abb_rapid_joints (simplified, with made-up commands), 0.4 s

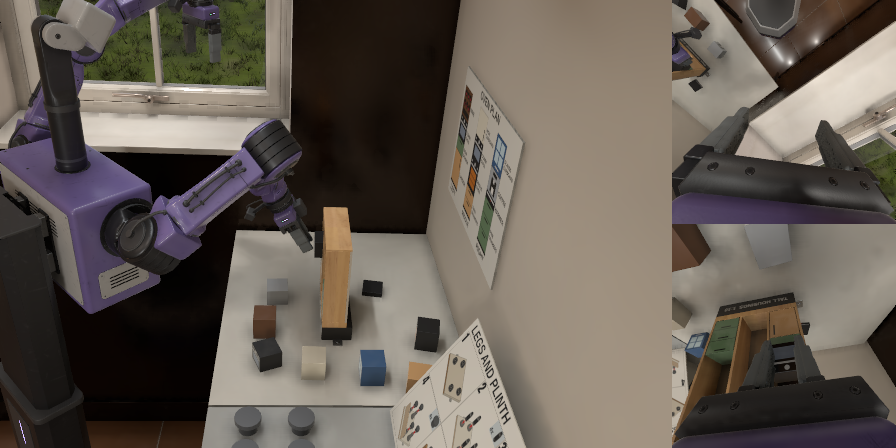R joints 136 26 35 115 -71 -73 140, 516 -213 182, 36 -34 -87, 68 73 0, 30. L joints 153 3 18 44 45 -144 68, 526 202 565, 0 0 -100, 0 100 0, 94. Torso joints 828. Base. Camera -461 -1190 1069, 64 57 -51, 69 -72 5
T_ROB_R: MoveAbsJ [136.0,25.7,35.2,115.5,-71.1,-72.8,140.1], v10, fine, tool0;
T_ROB_R: g_MoveTo 29.6;
T_ROB_L: MoveAbsJ [152.8,3.2,18.4,43.7,44.8,-143.5,67.6], v10, fine, tool0;
T_ROB_L: g_MoveTo 94.0;
Set_torso [828.3];
Set_base [0.0,0.0,0.0];

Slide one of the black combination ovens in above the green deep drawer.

T_ROB_R: MoveAbsJ [134.4,28.1,34.8,112.5,-72.4,-72.7,136.4], v60, fine, tool0;
T_ROB_L: MoveAbsJ [153.0,3.3,18.4,44.3,44.3,-142.8,67.0], v10, fine, tool0;
Set_torso [829.8];
Set_base [-0.1,0.0,0.0];
